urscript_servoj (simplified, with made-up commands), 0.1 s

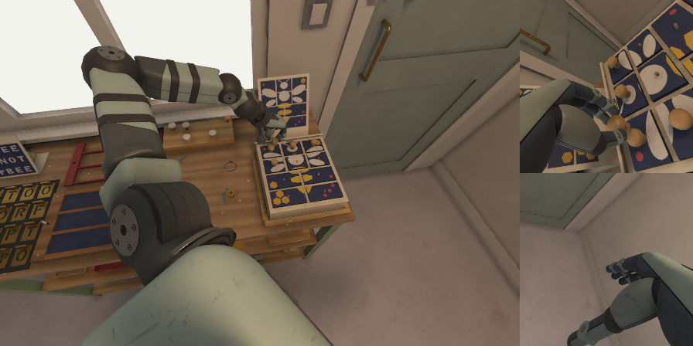R joints 153 -12 -60 123 -57 -9 -17, 430 -356 359, 0 0 -100, 100 0 0, 81, tips 13 -10 103, 18 89 104, 3 90 105, -11 90 102. L joints 133 75 26 110 31 8 -77, 470 370 142, -2 1 -100, -97 26 2, 15, tips 13 -25 104, 20 -52 105, 4 -53 105, -9 -36 47. Torso joints 798. Base. Head 47 58. Camera 100 52 716, 36 38 -85, 73 -69 0
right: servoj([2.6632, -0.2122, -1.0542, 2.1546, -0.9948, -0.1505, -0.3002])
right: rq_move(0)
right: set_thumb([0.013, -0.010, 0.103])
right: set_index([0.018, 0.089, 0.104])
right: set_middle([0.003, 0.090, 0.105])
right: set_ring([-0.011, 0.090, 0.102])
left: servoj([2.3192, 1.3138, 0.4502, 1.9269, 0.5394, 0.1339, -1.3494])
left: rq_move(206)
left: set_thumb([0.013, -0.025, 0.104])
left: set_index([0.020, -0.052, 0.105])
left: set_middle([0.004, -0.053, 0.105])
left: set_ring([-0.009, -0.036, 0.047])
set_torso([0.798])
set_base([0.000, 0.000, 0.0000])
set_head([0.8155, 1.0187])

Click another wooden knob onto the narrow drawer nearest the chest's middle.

right: servoj([2.6662, -0.2136, -1.0553, 2.1542, -0.9959, -0.1543, -0.2989])
left: servoj([2.2060, 1.1361, 0.5098, 1.9775, 0.4700, 0.2245, -1.1677])
left: rq_move(255)
left: set_thumb([0.014, -0.038, 0.100])
left: set_index([0.019, -0.045, 0.103])
left: set_middle([0.005, -0.047, 0.102])
set_torso([0.797])
set_base([0.000, 0.000, -0.0004])
set_head([0.8143, 1.0183])
